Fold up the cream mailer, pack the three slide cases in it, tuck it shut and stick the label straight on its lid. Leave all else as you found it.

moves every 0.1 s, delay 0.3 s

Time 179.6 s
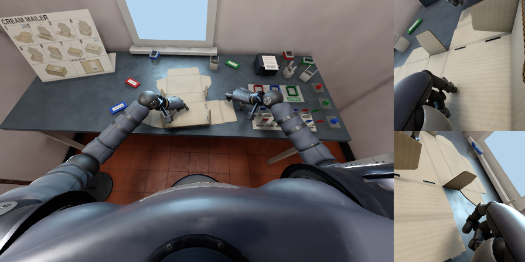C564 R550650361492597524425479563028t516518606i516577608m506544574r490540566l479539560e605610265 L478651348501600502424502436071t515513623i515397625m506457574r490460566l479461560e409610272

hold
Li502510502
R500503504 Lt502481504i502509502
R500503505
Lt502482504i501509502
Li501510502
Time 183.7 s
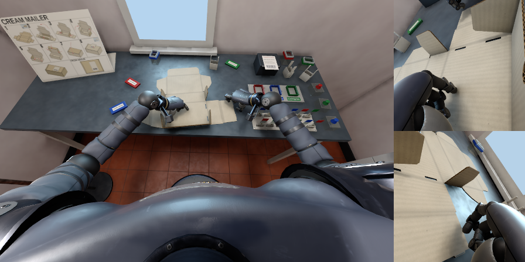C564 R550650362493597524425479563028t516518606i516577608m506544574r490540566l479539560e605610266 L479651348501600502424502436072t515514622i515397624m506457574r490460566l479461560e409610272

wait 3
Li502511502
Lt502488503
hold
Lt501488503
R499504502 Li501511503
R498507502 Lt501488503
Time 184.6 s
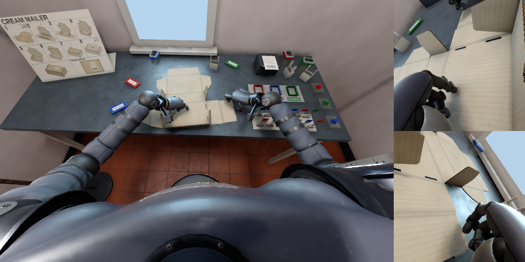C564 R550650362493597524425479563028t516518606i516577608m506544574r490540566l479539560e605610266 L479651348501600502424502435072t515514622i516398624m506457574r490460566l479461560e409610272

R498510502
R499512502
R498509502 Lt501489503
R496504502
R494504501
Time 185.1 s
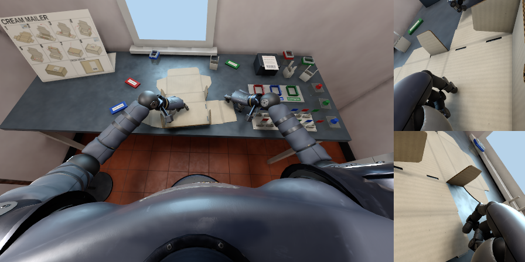C564 R549653362493597524425479563028t516518606i516577608m506544574r490540566l479539560e604610266 L479651348501600502424502435072t515514622i516398625m506457574r490460566l479461560e409610272

R494504501
R495503501 Lt501489503
R496502501t502500500
R496500502t503500500
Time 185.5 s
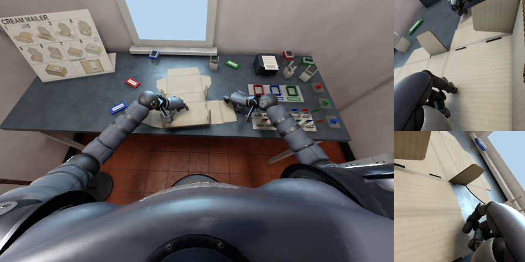C564 R548654362493597524425479563027t515518606i516577608m506544574r490540566l479539560e603611266 L479651348501600502424502435072t515515622i515399625m506457574r490460566l479461560e409610272

R496497502t504500500 Lt501489503
R496492501
R495489501t505501500 Lt501490503
R493487501
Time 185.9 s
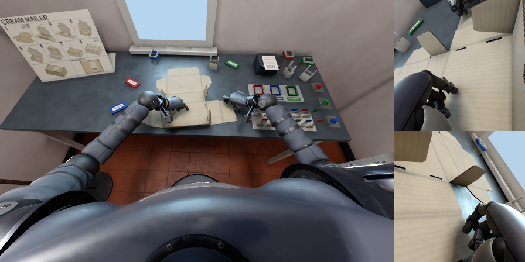C564 R547653362493597524425479562028t514517607i516577608m506544574r490540566l479539560e603611266 L478651348501600502424502435072t515515622i515399625m506457574r490460566l479461560e409610272

R491486501t505502499 Lt501490502
R488485500t505503498
R486485500t506503498
R484487500 Lt501491502
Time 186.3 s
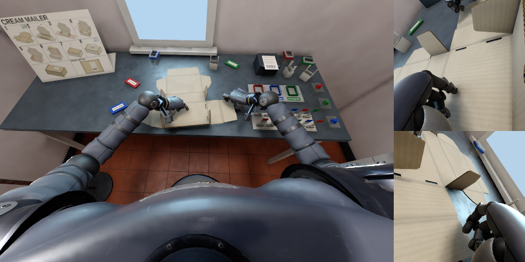C564 R547648362493597524425479562030t514516608i516577608m506544574r490540566l479539560e603610267 L478651348502600502424503435073t515515622i515399625m506457574r490460566l479461560e409610272

R484490500t506502499
R496500501
R512511503 Lt501493501
R519521503
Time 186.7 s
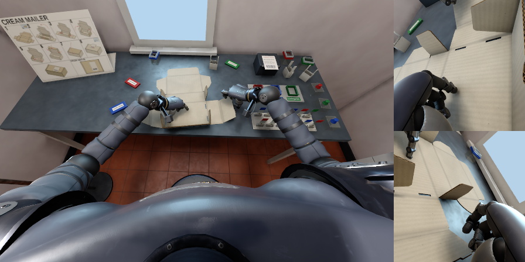C564 R543642362493597524425479562028t515518606i516577608m506544574r490540566l479539560e603610269 L478651348501600502424502435072t515514622i515398625m506457574r490460566l479461560e409610272

R519526503t500499500
R513526503t497499501 Lt501493501
R505523502t496499501 Lt501493501
R500515502
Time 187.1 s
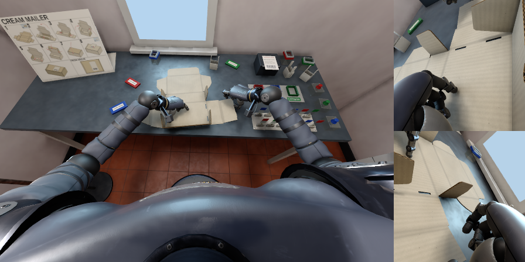C564 R547646362493597524425479562026t521519606i516577608m506544574r490540566l479539560e605609267 L478651348501600502424502435072t515514622i516398625m506457574r490460566l479461560e409610272

R499507502t498499500
hold
hold
hold
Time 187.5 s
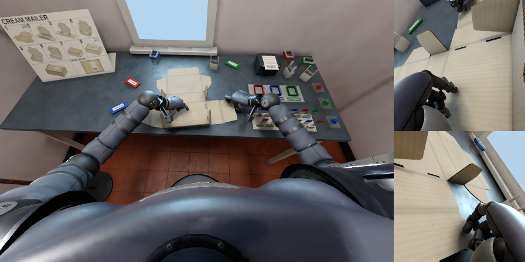C564 R550653362493597524425479563027t517518607i516576607m506544574r490540566l479539560e605610266 L479651348501600502424502436072t515514621i516398625m506457574r490460566l479461560e409610272

R498503502e496504499 Lt500493502
R497505502
R494505501 Lt500492502
R490504501
R487504500t501500500
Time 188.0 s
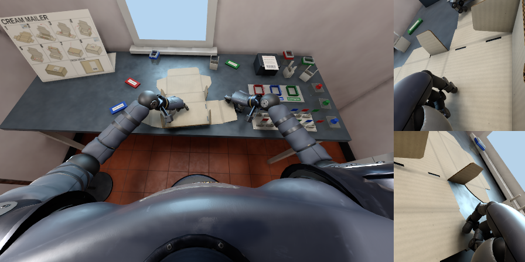C564 R549653362492597524425479563028t516517606i516576607m506544574r490540566l479539560e604611266 L479651348501600502424502436073t515515621i515398625m506457574r490460566l479461560e409610272

R487502500
R488496500t502500500
R489489501
R489479502
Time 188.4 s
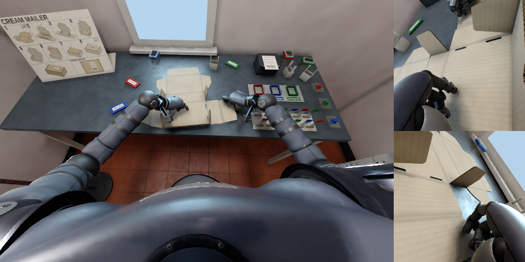C564 R546653362493597524425479563027t515518606i516576607m506544574r490540566l479539560e601612266 L479651348501600502424502435072t515515621i515398625m506457574r490460566l479461560e409610272

R487473501
R483469500t501500500
R479467500
R475468500
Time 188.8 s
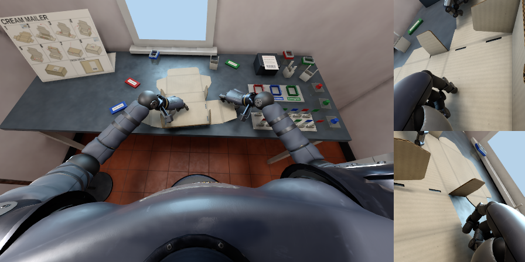C564 R542648362493597524425479562028t516517606i516576607m506544574r490540566l479539560e600612267 L478651348501600502424502435072t515515621i515398625m506457574r490460566l479461560e409610272

R472471500
R467475499
R465478499
R468485499
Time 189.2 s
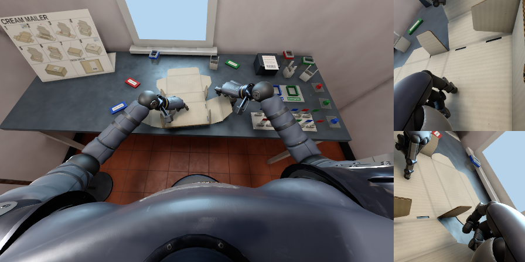C564 R532633361493597524425479563028t516517607i516576607m506544574r490540566l479539560e596613274 L479651348501600502424502435072t515515621i515398625m506457574r490460566l479461560e409610272

R475492500
R486497501t501502499
R498499502t502502499
R516500504m500499499e509498495
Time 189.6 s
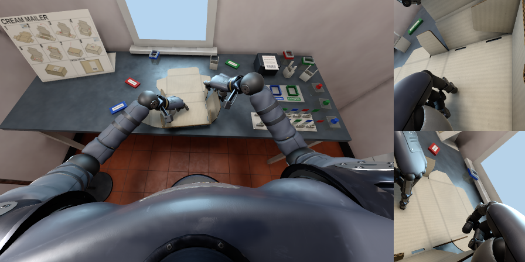C564 R520625359493597524425479562029t515516607i516576607m506544575r490540566l479539560e590614279 L479651348501600502424502435072t515515621i515398625m506457574r490460566l479461560e409610272

R531499505t502502498e519494492
R539496505e526490492
R538493506e526489494
R523495505e515492497
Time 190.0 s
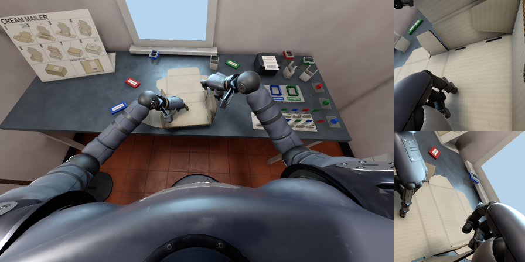C564 R519623359493597524425479562028t516517607i516576607m506544575r490540566l479539560e589614280 L479651348501600502424502435072t515515621i515398625m506457574r490460566l479461560e409610272

Rt499499500
Rt499499501
hold
hold
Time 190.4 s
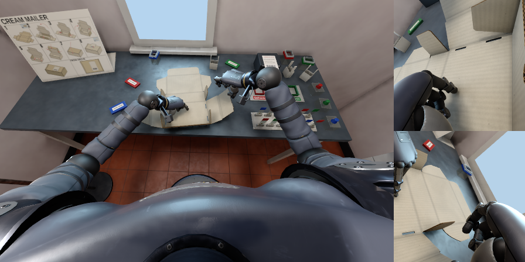C564 R533620361492597524425478562026t517519606i516576607m506543574r490540566l479539560e598610277 L478651348501600502424502435072t515515621i515398625m506457574r490460566l479461560e409610272

Rt500499500
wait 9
Lt501492501
hold
hold
hold
Lt501493502
hold
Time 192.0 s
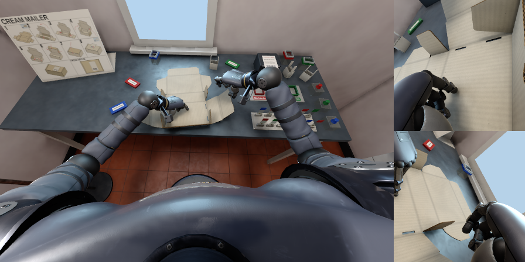C564 R533621361493597524425479563028t516517607i516576607m506543574r490540566l479539560e598610277 L479651348501600502424502436073t515515621i515398625m506457574r490460566l479461560e409610272

Lt501492502
hold
R500501502
hold
hold
hold
Lt501492502
hold
hold
Li500510502
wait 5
Rt500499502i499502504
Rt501493511i498510513
Rt501484516i499521516 Lt502493502i501511503
Rt498475514i500522512
Rt499478506i501516503
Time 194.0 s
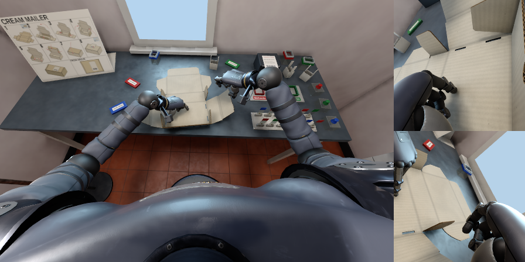C564 R533621361493597524425479563029t516517608i515578610m506543574r490540566l479539560e598610277 L479651348501600502423502436072t515515621i515398625m506457574r490460566l479461560e409610272

Ri501508499
Rt499495499 Li501509502
Ri500502500 Lt502493501i501508501
hold
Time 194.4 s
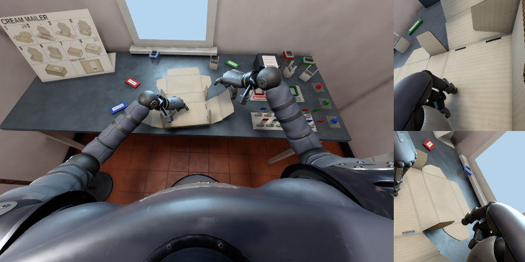C564 R533621361493597524425479563067t516491624i515603624m506543574r490540566l479539560e598610277 L479651348501600502423502436072t515515622i515399625m506457574r490460566l479461560e409610272

Ri500498501 Li501508502
R498502505500499499500t500509501i500483502
R494503509500497499500t500511502i500489502 Lt502494501i501510502
R491504512500496498500t500513501i500487501 Lt503494501i502511502
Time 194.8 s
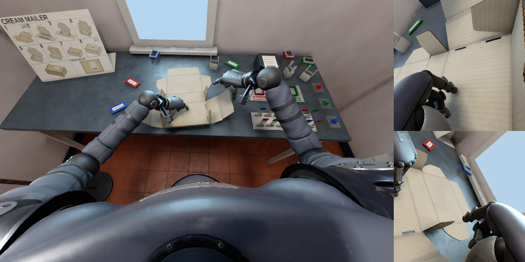C564 R533621361493597524425479563072t515488623i515606623m506543574r490540566l479539560e598610277 L479651348501600502423502436073t515515621i515398624m506457574r490460566l479461560e409610272

R491504513499496498500t500512500i500490500
R491504512499496498500t500510500i500490500 Li501511503
R491504512500496499500t500510500i500491500
R491504512500497499500t500511500i500490500
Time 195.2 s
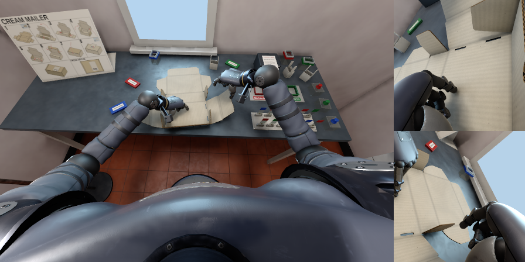C564 R531621363493597524422480560055t515498625i515593626m506543574r490540566l479539560e597610280 L478651348501600502423502436073t515515621i515397624m506457574r490460566l479461560e409610272

R491504512500497498500t500510500i500489500 Lt502493502
R491504512500496498500t500509500i500494500
R491504512500496498500t500505500i500497500
R491504512500496499500t501507499i501488498m500500499r500500499l500500499
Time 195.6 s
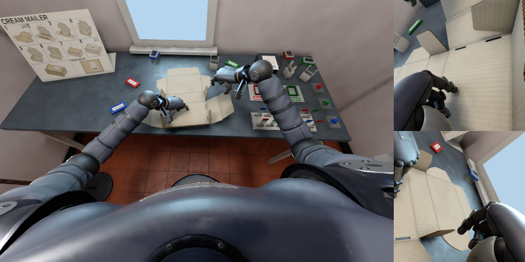C564 R527622368495597523419482555032t515513625i515577626m506543574r490540566l479539560e593609287 L478651348501600502423502436073t516515621i516398625m506457574r490460566l479461560e409610272

R491504512500496499500t500502500i500496500m500500501 Lt502492502
R491504512500496498500t500507499i500492499m500501500
R491503512500497498500t500501500i499504500m500501501
R491504511500497498500t500501500
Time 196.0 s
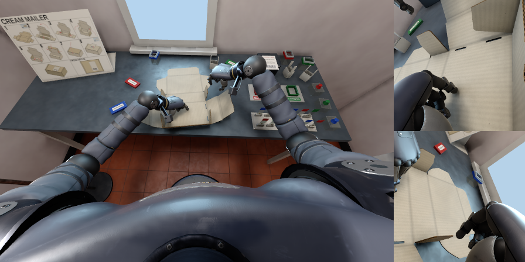C564 R523624372495597523415484550019t515522624i516568625m506543573r490540566l479539560e589607291 L479651348501600502423502436073t516515621i516398625m506457574r490460566l479461560e409610272

R491504512500496498500r500500501
R491504512500496499500 Lt502493501
R491504512500496499500
R491504512500496498500 Li500511502
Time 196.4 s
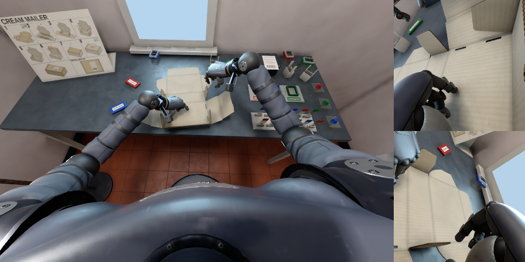C564 R520625376497597523412487545018t515524624i515569625m506544574r490540566l479539559e585606296 L479651348501600502423502436072t516515621i516398625m506457574r490460566l479461560e409610272

R491504512500496498500
R493508509
R497515505
R499520503
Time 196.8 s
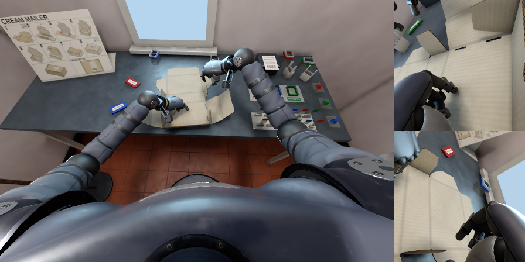C564 R516626381498597523409489540018t515524624i515570625m506544574r490540566l479539559e581604301 L478651348501600502423502436072t515515621i515398625m506457574r490460566l479461560e409610272

R500522502
R500522502
R500521502 Lt503493502
R500516502
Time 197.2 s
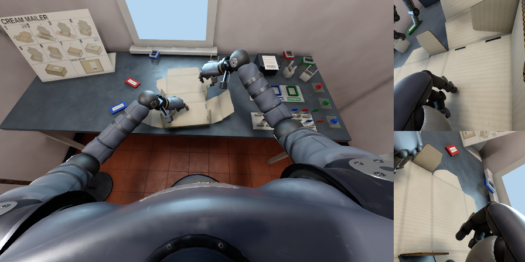C564 R514630382498597523408489539018t515524624i515570625m506544574r490540566l479539559e580605300 L479651348501600502423502436073t515515621i515398624m506457574r490460566l479461560e409610272

hold
R500503502
Lt503492502
hold
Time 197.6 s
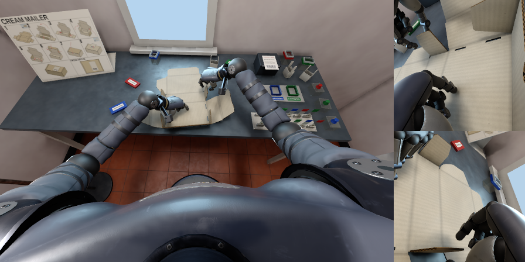C564 R515638382498597524408489539018t515524624i515570625m506544574r490540566l479539559e579607298 L479651348501600502423502436073t515515621i515398625m506457574r490460566l479461560e409610272

hold
Li501511503
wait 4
Lt503493501
Rt500505500i500497500 Li501510502
Ri500496500
R499502503t500505500
Rt500504500i500496500
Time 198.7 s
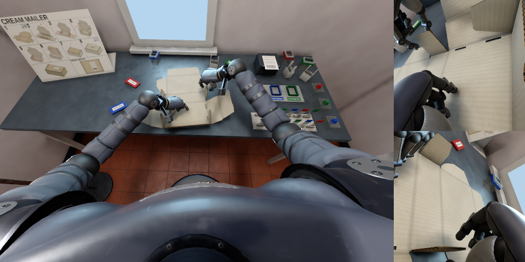C564 R515638382498597524408489539018t515524624i515570625m506544574r490540566l479539559e579607298 L479651348501600502423502436072t516515621i515398625m506457574r490460566l479461560e409610272

Rt500504500i500496500
Rt500504500i500496500
Rt500504500i500496500
Rt500504500i501496500
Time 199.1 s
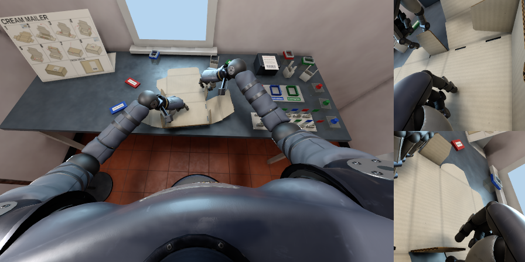C564 R514638382498597524408489539011t515529624i515566625m506544574r490540566l479539559e579607298 L478651348501600502423502436072t516514621i516398625m506457574r490460566l479461560e409610272

Rt500504500i501496500
Rt499504500i500496500
Rt500504500i500496500
Rt500504500i500496500
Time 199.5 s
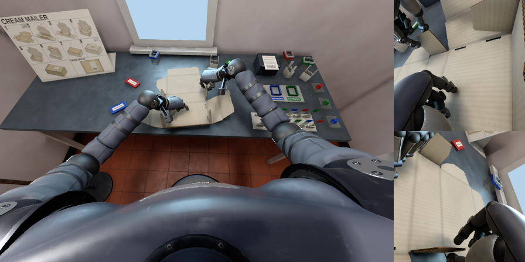C564 R514638382498597524408489539004t515534624i516561625m506544574r490540566l479539559e579607298 L478651348501600502423502436072t516514621i516397625m506457574r490460566l479461560e409610272

R500501501t500505500i500495500 Lt502493502
R500500499t500500499
R500498496500500499500t501511496i502489496m500500499r500500498
R500496492501500499500t503522490i504479489m500500497r500500497l501500498 Li500511502
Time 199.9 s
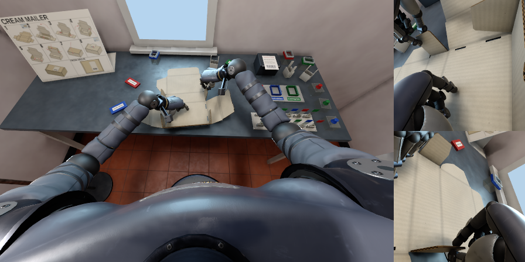C564 R514638382498597524408489539000t515539625i516557626m506544574r490540566l479539559e579607298 L478651348501600502423502436072t516514621i516397625m506457574r490460566l479461560e409610272

R500495489502500499500t505530485i506472484
R500495486502500499500i505474485m500500497r500500497l501501497
R499495483502500499500m500500497r500500497
R499496481503500499500m500500497r500500497l501500498
